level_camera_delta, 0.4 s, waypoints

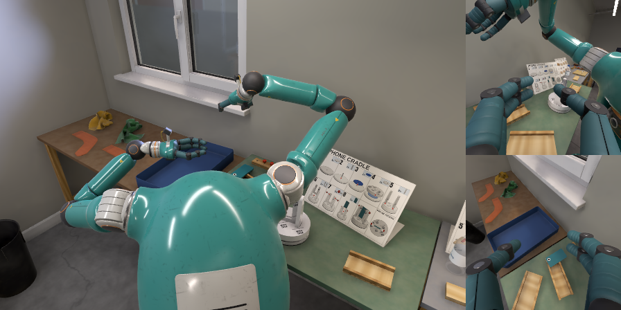R -11 481 1141, -30 64 70, 92 0 39, 74, tips 0 -45 146, 12 46 147, -12 45 147. L -121 568 972, 100 1 2, 2 -2 -100, 32, tips 0 25 146, 12 -24 147, -12 -24 146. Base. Camera 855, -1 52 85, 100 2 0

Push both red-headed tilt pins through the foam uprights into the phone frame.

R553583535473502490477t500508500i500482500m500482500 L500500500500500500501t500500500i500500500m500500500 B500500500
